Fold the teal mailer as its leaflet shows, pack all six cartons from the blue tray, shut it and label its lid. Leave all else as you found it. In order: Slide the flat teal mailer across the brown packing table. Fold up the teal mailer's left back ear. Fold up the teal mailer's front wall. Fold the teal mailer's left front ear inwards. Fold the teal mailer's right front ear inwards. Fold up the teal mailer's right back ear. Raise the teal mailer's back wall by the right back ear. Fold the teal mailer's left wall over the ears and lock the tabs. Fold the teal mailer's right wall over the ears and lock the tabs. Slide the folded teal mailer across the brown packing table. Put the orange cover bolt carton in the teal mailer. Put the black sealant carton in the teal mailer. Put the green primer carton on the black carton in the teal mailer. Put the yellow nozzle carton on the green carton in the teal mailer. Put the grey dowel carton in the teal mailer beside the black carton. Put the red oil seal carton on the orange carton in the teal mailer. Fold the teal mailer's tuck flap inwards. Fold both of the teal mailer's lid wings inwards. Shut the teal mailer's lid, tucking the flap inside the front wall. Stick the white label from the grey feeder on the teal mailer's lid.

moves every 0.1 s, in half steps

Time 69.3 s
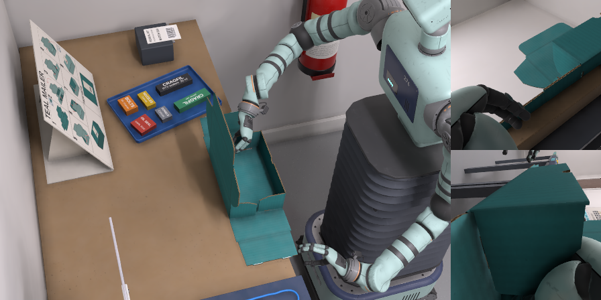C550 R513867563440576473523484404000t508534603i518544605m503544606e570837658 L564887484407532517531595495062t512498604i518423605m503423605e661863513

L457476506500508498500
L475448500498518493500
L491426496498526491500
L494424501498532491500
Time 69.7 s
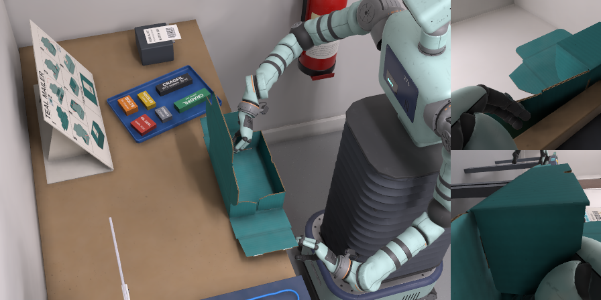C550 R513867563440575473523483404000t508534603i518544605m503544606e570837658 L558877485411535528534594490061t512498604i518423605m503424605e661863506

L490432506496534491500e510486416
L483438510496536493500
L478444515497538495500
L476450521497538495500
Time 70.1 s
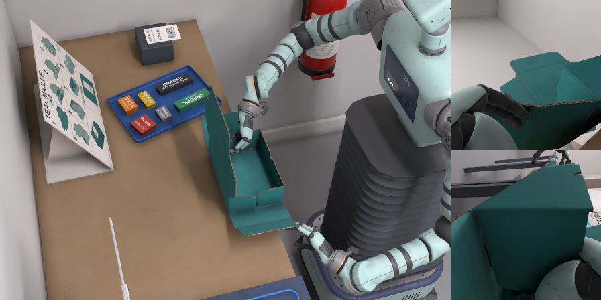C550 R513867563440575473523483404000t508534603i518545605m503544606e570837659 L555864488423541549535591478061t512498604i517424605m503424605e660859488

L475452527495538495500
L473454533495538495500
L472458538495538495500
L467464550497536497500i501497500
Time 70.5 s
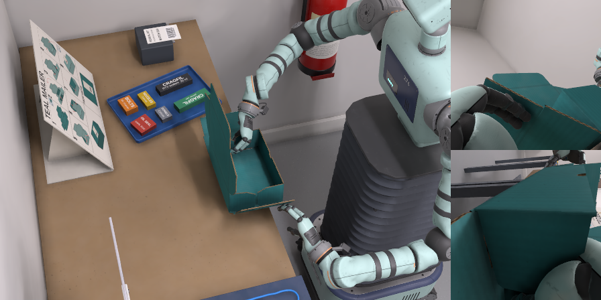C550 R513867563440575473523483404000t509534603i518545605m503544605e570837659 L550854495442546568530589465061t512498604i517425605m503423605e649854475

L465470559497534497500
L464478563497528497500
L467484560495518497500
L477490552487512495500
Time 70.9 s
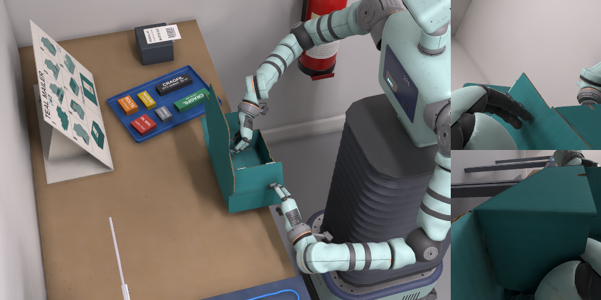C550 R513867563440575473523484404000t509533603i518545605m503543605e570837659 L543849508458548577524588458061t512498604i518424605m503423605e635851473

L485498546480508491500
L488500530473504485500
L493500519467504484500t500498500i500501500m500502500
L496504516465504483500t501496500i499502500m500501500
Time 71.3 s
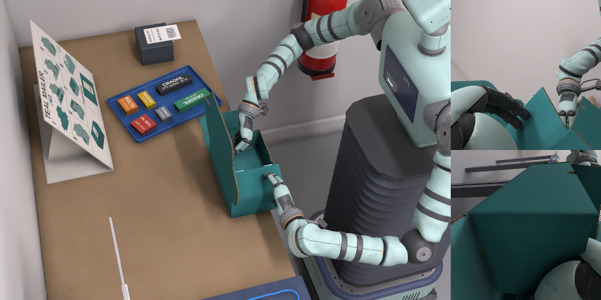C550 R513868563440575473523484404000t509534603i518545605m503544606e570837658 L541850514468566568529575441062t512497604i518423605m503424605e631846469

L497504514465504483500t501490500i499506500m500503500
L497506512465504483500t501484499i499510500m500506500
L495508511466502486500t500502500i500502500m500501501
L496504507478502490500
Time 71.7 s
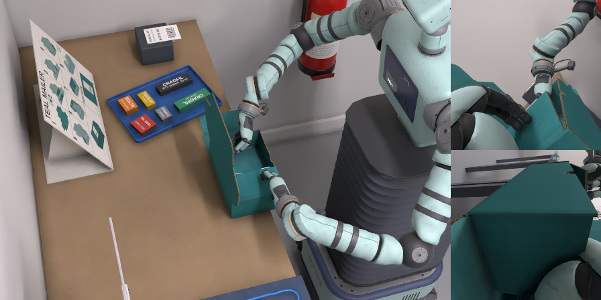C550 R513868563440575474522484404000t509534603i518545605m503544606e571837658 L540853516478584549535554423048t513488604i517428605m503427605e625839462

Lt500509500i501497500
Lt500504500m501499500
Li500499500
hold
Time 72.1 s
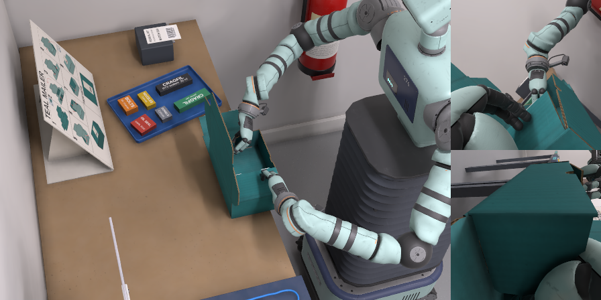C550 R513868563440575474522484404000t509534603i518545605m503544606e571837658 L540853516480586546536550421058t513496604i518426605m504426605e624837461

Lt500499500
Rt505519492i499488495m501490495 L501504506491500496500t500497500i500501500m500501500
Rt507527486i498483491m502487493 L501508513476502490500t500491500i500505500m500503500
R499512504499498504500t507528486 L498510516470504488500t501483499i500510500m500506500
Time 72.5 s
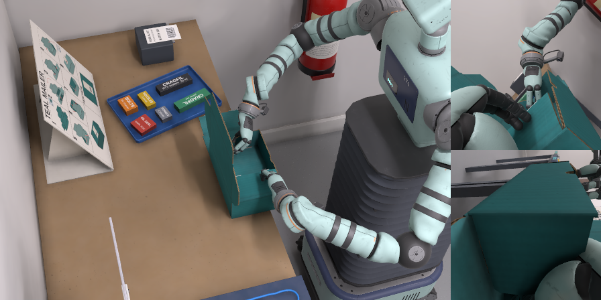C550 R513868563440575474522484404000t509534603i519544605m501543605e571837658 L540854517483590539537543417054t513493604i518427605m504426605e622835460

R499510506498498508500 L497514512472506489500t502474496i500518498m500511499
R499508506496498509500 L498514508474506489500t501478496i500514498m500509499
R499506506496498509500 L498514508478504490500t500487498i500509499m500507499
R499506506495500511500 L496514507482504491500t500492499i500504500
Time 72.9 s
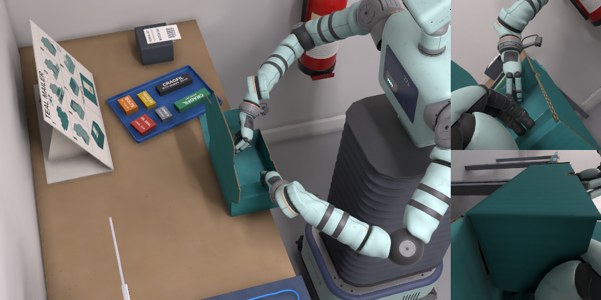C550 R513867563437573473524484404000t509534603i518544605m501543606e571837659 L540857517491597521536523410032t514481603i518438605m504435604e616829458

R499504506497500512500 L497516505483504492500t499496500i500501500m500501501
R499504506498498510500 L497516503487504495500t499499500i500498500m500498501
L495514503488506497500t499501501i500496501
L498514501491506496500t499503500i500496500m500498500
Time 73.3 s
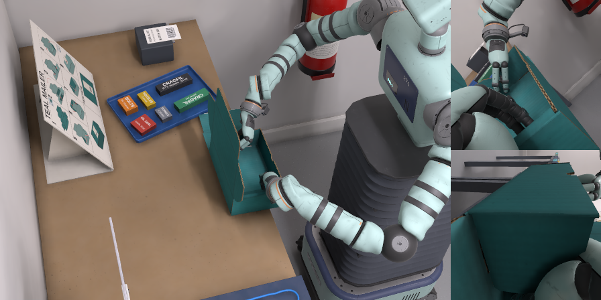C550 R513867564434570472524484404000t509534603i518544605m501543606e573838660 L540860517496599510533511406034t513482604i518437605m504435605e612827459

L500512500491504496500t500503500
L500514498493504494500t500498500i500501500m500501500
L501516494499506494500m500501500
Rt506528486m503487492 L501516494504506491500t500495499i500505500m500504500
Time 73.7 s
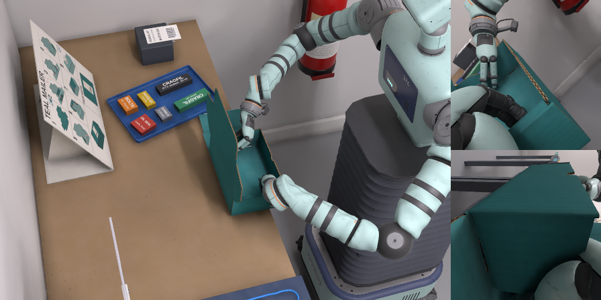C550 R513867564434570472524484404000t509534603i518544605m501543606e573838660 L540863516501600507530506405036t513483604i518435605m504434605e610826460

L504516493505506489500t500495499m500504500
L504516493505506489500i500505499m500504500
L504518493505506489500t500496500i500505500m500504500
L503512497504504491500t500496500i499505500
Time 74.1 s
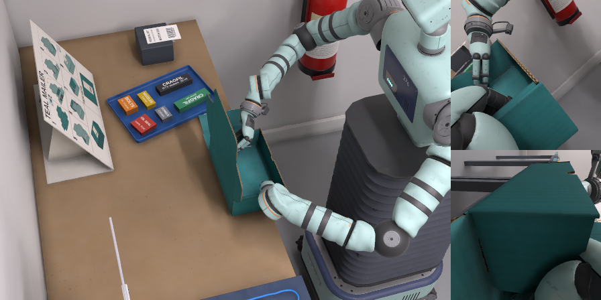C550 R513867564434570472524484404000t509534603i518544605m503543606e573838660 L541867515510599511526508404027t513478603i518439605m504438605e608827462

L502504499t501495499i499506499m500504499
Lt501494499i500508499m500505500
Lt500494498i500508498m500505499
Lt500494498i500509498m500506499
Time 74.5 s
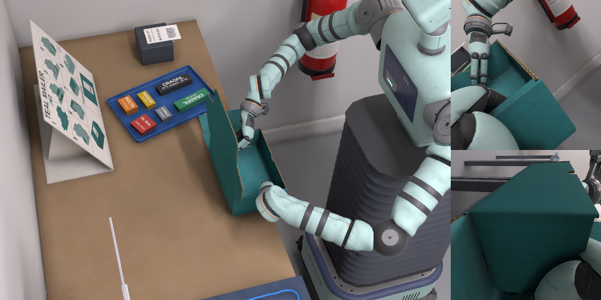C550 R513867564434570472524484404000t509534603i518544605m503544606e573838660 L541868515512599512526509404021t513473603i518440605m503440605e607827463

R500498500500500500500 L500498500500500500500t500493498
Lt501493498i500509498
Lt501490497i500510498m500506499
Lt501488497
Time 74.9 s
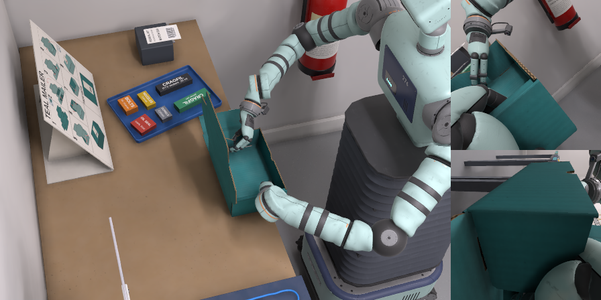C550 R513866564435571472524484404000t509534604i518544605m503544606e573838660 L541868515512599512526509404019t514473603i518442605m503442605e607827463

Lt501487496i499510498m500506499
Lt501486495i499511497m500506498
Lt501485495i499512497m500507498
R502504500 L504500499t501489497i500509498m500505499
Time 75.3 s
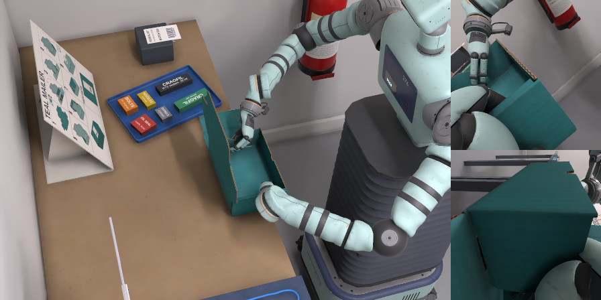C550 R513866564435570472524484404000t509534604i518544605m503544606e573838660 L541868515512599512526509404015t513472603i518444605m503444605e607827462

R502510500499498504500 L505500497t500493498i500506499m500503499
R502512500499498506500 L505502495500500502500t500497500i500503500m500501500
R500512500 L505502497t500499500i500502500m500501500
Lt500502501i500502500
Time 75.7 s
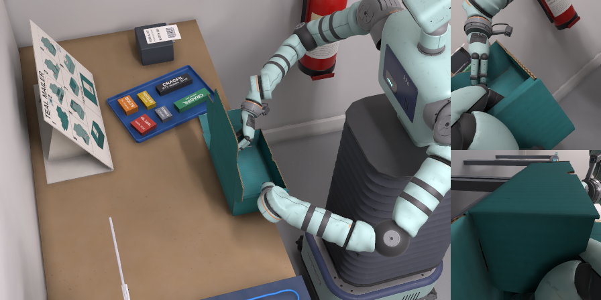C550 R514866564434569472524484404000t509534604i518544605m503544606e573838660 L542868515511599512526509404016t513471603i518443605m503443605e608827462

Rt505527486i498484492m501485491 Lm500501500
Lt500496498i500506498m500503499
Lt501486495i499513496m500507498
Lt503476489i499519493m501511496
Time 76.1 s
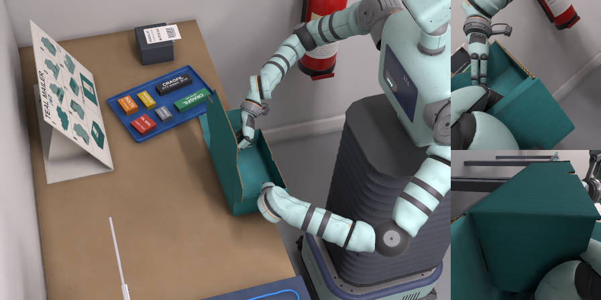C550 R513867564434570472524484404000t509534604i518544605m504544606e573838660 L542868515511599512526509404015t513471603i518444605m503443605e608827462

Li499519493
Lt503477489i499518493m501510496
L500496500502500500500m500506499
L500494498506500501500i500514495
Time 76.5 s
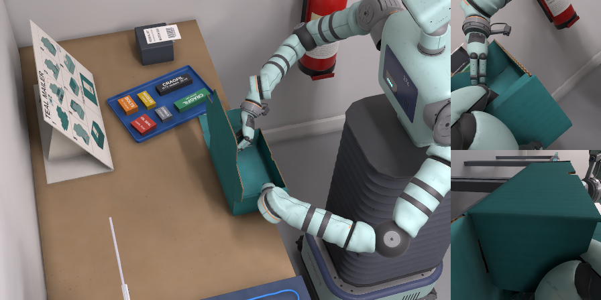C550 R513867564434570472524484404000t509534604i518544605m504543606e573838660 L542868514511599512526509404004t514466602i516450603m504450603e609827462

L501494496506500501500t502479490i501515495m500507498
L501494496506500501500t502478490i500516494m500508497
L501494496
L501494496504500501500i499518492m500509496
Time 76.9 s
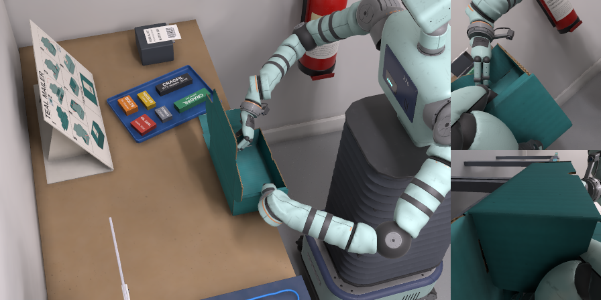C550 R513867564434570472524484404000t509534604i518544605m504543606e573838660 L542867514510598516525513404003t513465602i516449605m504449605e609828462

L501494496506500501500
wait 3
Lm500510495
hold
hold
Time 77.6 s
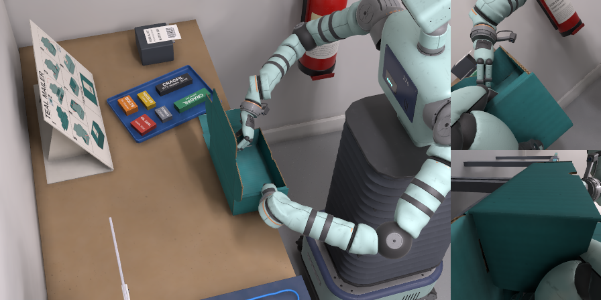C550 R513867564434570471524484404000t509534604i518544605m504543606e573838660 L542867514509598518525515404003t514465602i519449605m503449604e610828462

L501498496505502487500t501482491i498516493
L499498496511504474500t500487494i498513495m501508496
L497498497512506468500t500490496i498511496m501507497
L497498497510506467500t500492497i498509497m501506498
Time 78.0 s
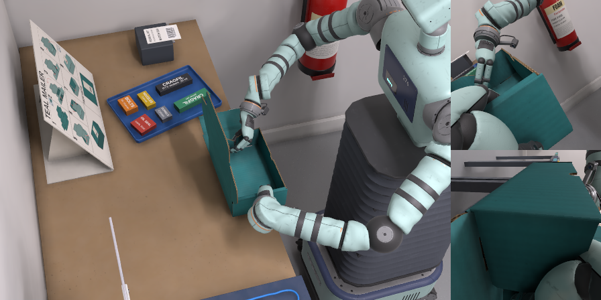C550 R513867564435570472524484404000t509534604i518544605m504544606e573838660 L542867514527593524525517405004t512467603i518449605m503450604e605826464

Rt507528485i498483491m500488493 L499500498510506469500t500493498i499508498m501505498
L500502500508504475500t502494498i499507498
L502510500504502483500m501504498
L502518500t503494498i500506498
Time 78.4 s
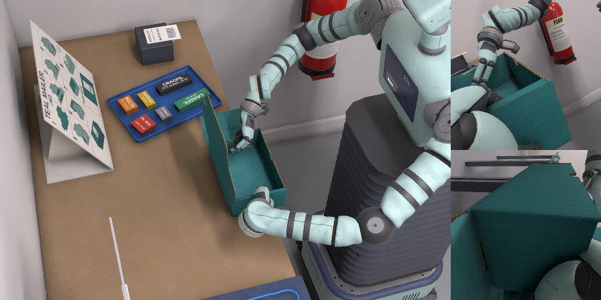C550 R513867564435570472524485404000t509535604i517544605m503544606e573838659 L542867514537589528525519405005t511468603i517449605m504450604e599824469

L502524500m500502500
L502528500
L502528500t502494498i500505498
Lm500501499
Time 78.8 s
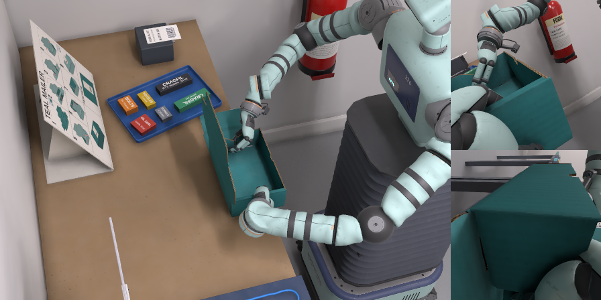C550 R513867564435570472524485404000t509535604i517544605m503544606e572838659 L541867514535590527524519405006t512468603i518450605m504451605e599824469

R496502499500500500500 L496500499500500498500
hold
Li500506498m500503499
hold
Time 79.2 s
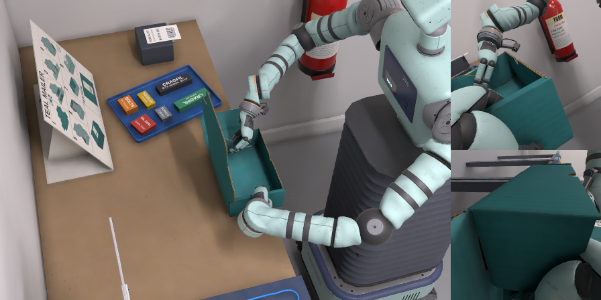C550 R513867564436572473523485404000t510535603i517545605m503544606e572838659 L540867514534590527524520405006t512468603i518450605m504450604e599824468

Rt506527486 Lt501493498
hold
L503504503t501495499i500504499m500501500
L505506503501500494500t501496499
L505510503500502490500t501496499i500503499
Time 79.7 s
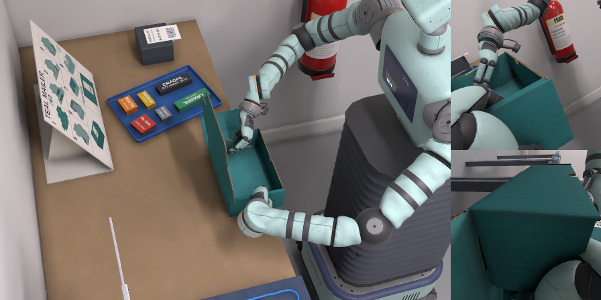C550 R513867564435571473523485404000t510535604i517545605m503544606e572838659 L540867514535589528524520405006t512469604i518450605m504451605e599824469

L505514505500502490500t502497499i500502499
L505518505500500490500
Rt505527486 L505522505501500486500
L505524505499502485500t501497499
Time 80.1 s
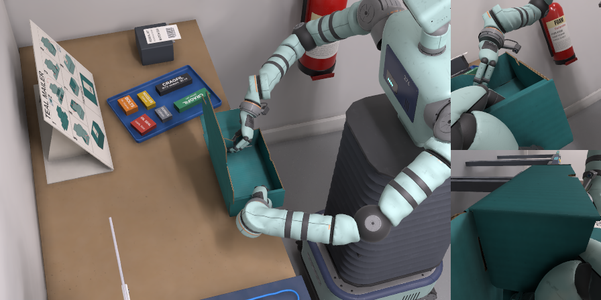C550 R513867564435571473523485404000t510535604i517545605m503544606e572838659 L540867514538588528525520405007t512470604i518450605m504451605e597823471

L505526505
Lm500499500
hold
hold
R498500501t503518492i500488495m501492496 Lt501498500i500501500
